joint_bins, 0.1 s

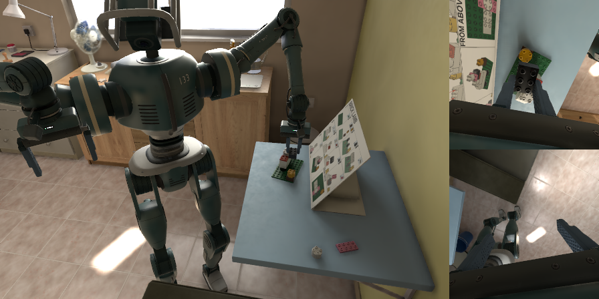R joints -3 117 33 125 -51 96 -134, 292 -297 446, 0 0 -100, 0 -100 0, 110. L joints 27 119 -78 132 -100 38 -19, 170 462 138, 0 0 -100, -63 -77 0, 30. Torso joints 487. Base. Camera 959 -194 862, -74 33 -58, 44 90 -4

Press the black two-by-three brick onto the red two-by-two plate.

128 128 128 128 128 128 128 255 126 131 123 132 122 122 122 0 128 128 128 128
